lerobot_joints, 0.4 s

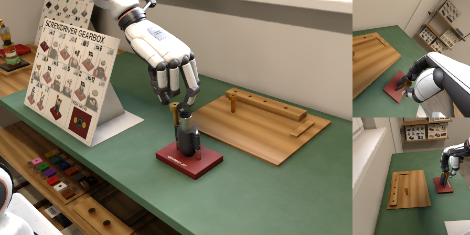R joints -14 1 110 -65 92 80, 528 -19 157, -2 -1 -100, 16 -99 1, 32, tips 21 40 176, 34 93 178, 9 94 178, -14 57 94, -30 56 84. Torso joints 391. Base. Camera -20 -633 566, 58 65 -49, 71 -70 -8
{"j1.pos": -14.5, "j2.pos": 1.4, "j3.pos": 110.4, "j4.pos": -65.4, "j5.pos": 91.6, "j6.pos": 79.6, "grip.pos": 24, "thumb_x.pos": 20.9, "thumb_y.pos": 39.7, "thumb_z.pos": 176.2, "index_x.pos": 33.6, "index_y.pos": 93.2, "index_z.pos": 177.9, "middle_x.pos": 9.1, "middle_y.pos": 93.8, "middle_z.pos": 177.8, "ring_x.pos": -13.8, "ring_y.pos": 57.0, "ring_z.pos": 93.9, "little_x.pos": -30.2, "little_y.pos": 55.6, "little_z.pos": 84.1, "t1.pos": 391.0, "forward.pos": 0.0, "left.pos": 0.0, "turn_left.pos": 0.0}

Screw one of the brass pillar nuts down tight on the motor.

{"j1.pos": -7.7, "j2.pos": -13.8, "j3.pos": 125.6, "j4.pos": -51.1, "j5.pos": 54.1, "j6.pos": 51.6, "grip.pos": 24, "thumb_x.pos": 21.2, "thumb_y.pos": 40.2, "thumb_z.pos": 176.3, "index_x.pos": 34.1, "index_y.pos": 93.2, "index_z.pos": 178.0, "middle_x.pos": 9.1, "middle_y.pos": 93.9, "middle_z.pos": 177.7, "ring_x.pos": -13.8, "ring_y.pos": 57.1, "ring_z.pos": 93.3, "little_x.pos": -30.0, "little_y.pos": 55.6, "little_z.pos": 83.6, "t1.pos": 391.0, "forward.pos": 0.0, "left.pos": 0.0, "turn_left.pos": 0.0}
